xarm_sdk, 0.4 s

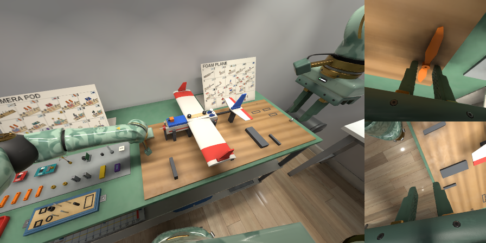R 365 -391 323, 0 0 -100, 100 1 0, 28. L 565 138 27, 50 8 -86, -17 98 0, 26. Base. Head -8 46. Camera 150 -11 564, 69 -10 -72, -14 -99 0
right.set_servo_cartesian([365.3, -390.7, 323.4, 179.8, 0.2, 90.4])
right.set_gripper_position(215)
left.set_servo_cartesian([564.9, 138.4, 27.5, -179.7, 30.2, -169.8])
left.set_gripper_position(204)
base.move(0.0, 0.0, 0.0)
head.move(-7.9, 46.1)

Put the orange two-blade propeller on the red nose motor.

right.set_servo_cartesian([365.3, -390.6, 323.3, 179.8, 0.2, 90.4])
left.set_servo_cartesian([565.4, 138.3, 27.0, -179.7, 30.2, -169.8])
left.set_gripper_position(3)
base.move(0.0, 0.2, 0.0)
